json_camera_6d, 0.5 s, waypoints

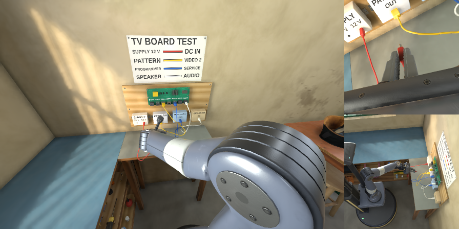R -83 105 641, 0 5 100, 100 8 0, 11. Base. Head -8 32. Camera 1358, 0 -85 -53
{"arm": {"position": [-0.083, 0.105, 0.641], "rotation": [0.081, -0.995, 0.054, 0.997, 0.081, -0.003], "gripper": 0.011}, "base": [0.000, 0.000, 0.000], "head": [-0.138, 0.558]}

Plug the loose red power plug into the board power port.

{"arm": {"position": [-0.087, 0.001, 0.639], "rotation": [-0.030, -0.998, 0.053, 0.996, -0.025, 0.087], "gripper": 0.000}, "base": [0.000, 0.000, 0.000], "head": [-0.138, 0.559]}
